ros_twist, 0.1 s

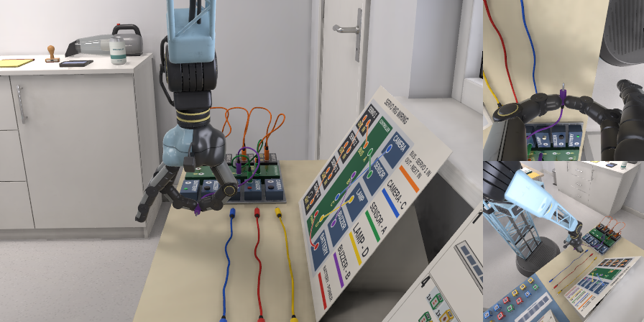R 548 27 49, 2 10 -99, -92 39 2, 3, tips 0 -15 157, 30 103 172, 0 11 159, -30 107 170. Base. Camera 339 -862 463, 30 89 -33, 95 -33 -2

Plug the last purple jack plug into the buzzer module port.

twist: {linear: {x: -0.052, y: 0.122, z: 0.033}, angular: {x: 0.37, y: -0.09, z: 1.12}}
gripper: {position: 0.000}
thumb: {thumb_x: 0.000, thumb_y: 0.000, thumb_z: 0.000}
index: {index_x: 0.000, index_y: 0.000, index_z: 0.000}
middle: {middle_x: 0.000, middle_y: 0.000, middle_z: 0.000}
ring: {ring_x: 0.000, ring_y: 0.000, ring_z: 0.000}
cmd_vel: {linear: {x: 0.000, y: 0.000}, angular: {z: 0.00}}
